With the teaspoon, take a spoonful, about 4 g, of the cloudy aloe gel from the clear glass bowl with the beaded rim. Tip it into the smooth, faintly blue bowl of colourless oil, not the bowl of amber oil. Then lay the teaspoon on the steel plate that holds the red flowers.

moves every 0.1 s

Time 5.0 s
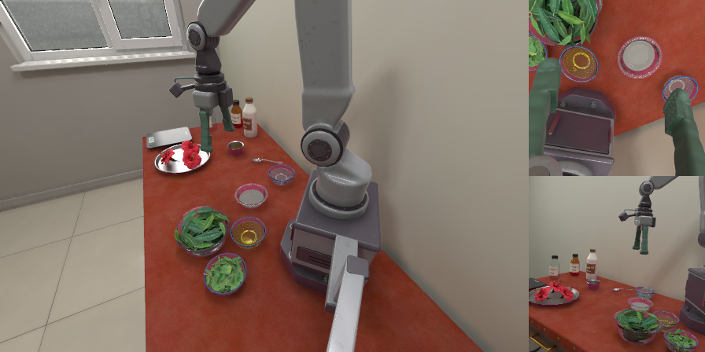C538 R469568374500600501535500594100

hold
R501501502500502500500
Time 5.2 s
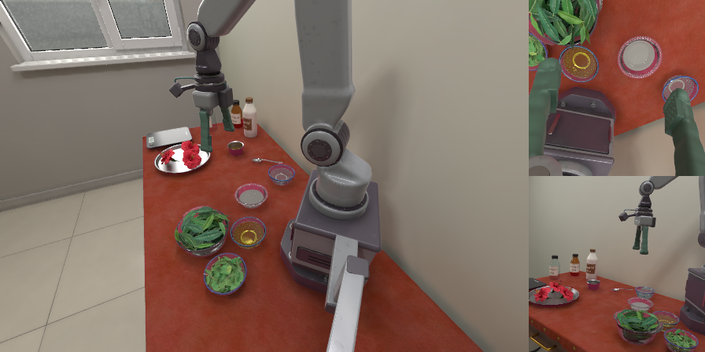C538 R469568374500600501535499594100

R503504505499506500494
R505508510498513499500
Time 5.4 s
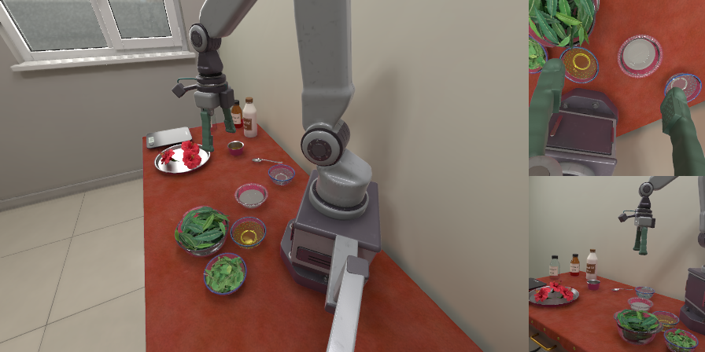C538 R470569376500600500541500591094

R508512516497520499495
R511515522496526498500
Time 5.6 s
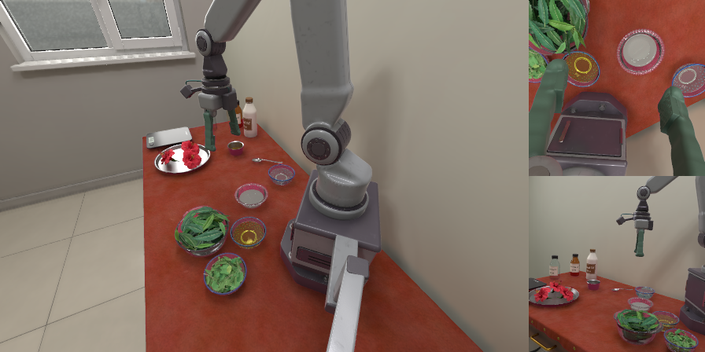C538 R472572380501600497556502583089

R513518525495530498494
R514520528495533498500
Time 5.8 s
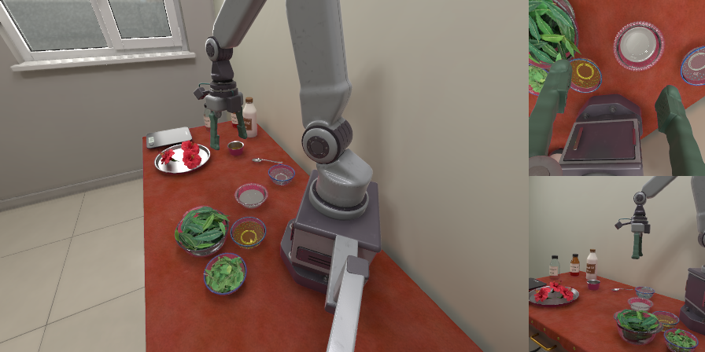C538 R475577386501600492574505567083

R514520528495534498494
R514520528496534498500
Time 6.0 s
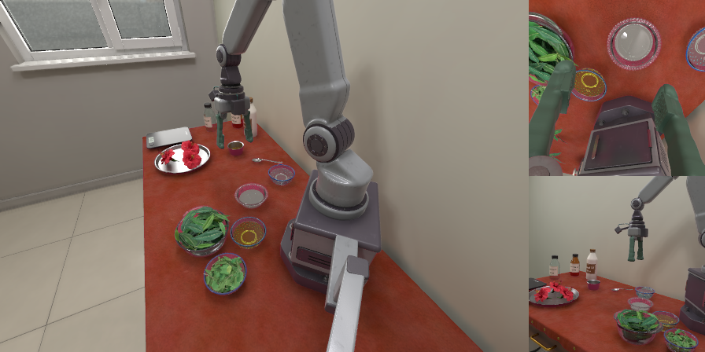C538 R478581392500599488589506546077

R514520529496533498494
R514521530497533498500
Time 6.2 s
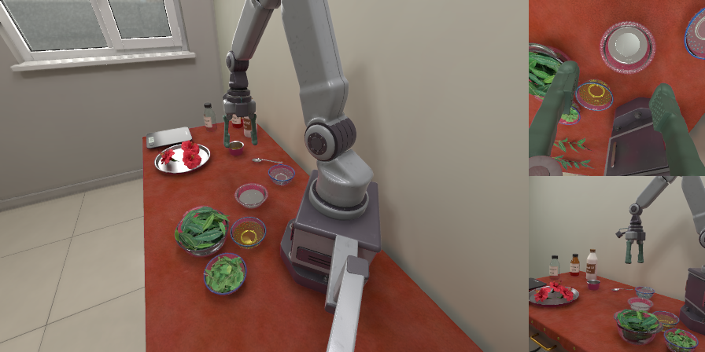C538 R481584397498599486596506528071

R514521530497534498494
R515521530497534499500
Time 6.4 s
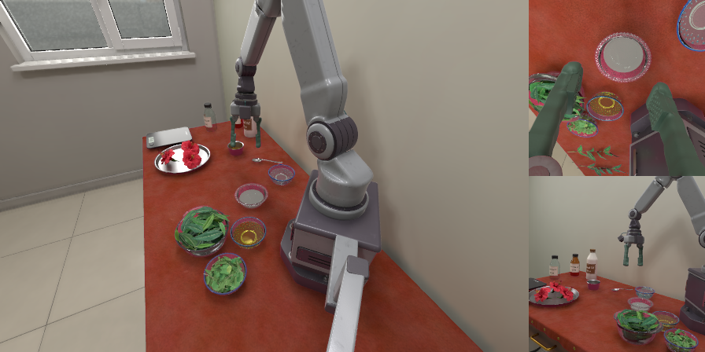C538 R485590405495598483600505495065

R515521530497534499493
R514522531498533499500
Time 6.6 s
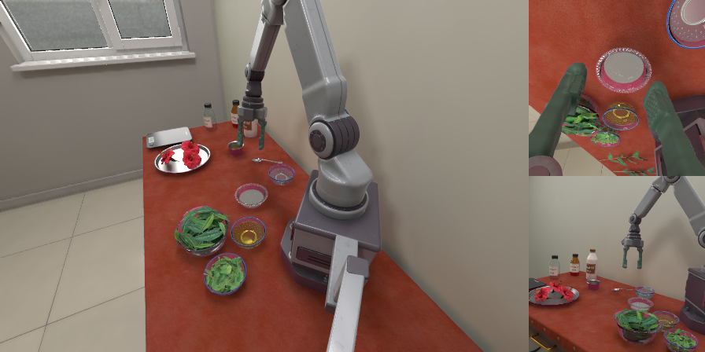C538 R488595412491598483595504470058

R515522532498533499494
R516523533498534499500
